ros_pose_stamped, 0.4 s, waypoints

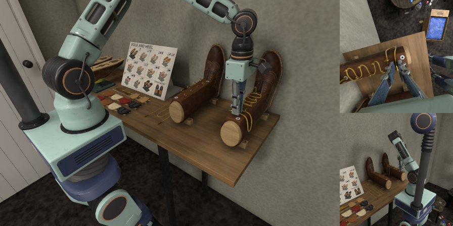R 426 -332 163, 1 -3 -100, -100 -1 -1, 13. Base. Camera -147 -558 534, 60 59 -54, 66 -75 -8
pose: {position: {x: 0.4261, y: -0.3320, z: 0.1625}, orientation: {x: 0.710, y: -0.704, z: 0.015, w: 0.010}}
gripper: {position: 0.0128}
base: {forward: 0.0000, left: 0.0000, turn_left: 0.000}

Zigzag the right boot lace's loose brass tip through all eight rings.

pose: {position: {x: 0.4274, y: -0.3323, z: 0.1783}, orientation: {x: 0.710, y: -0.704, z: 0.006, w: -0.001}}
gripper: {position: 0.0130}
base: {forward: -0.0001, left: 0.0000, turn_left: 0.000}
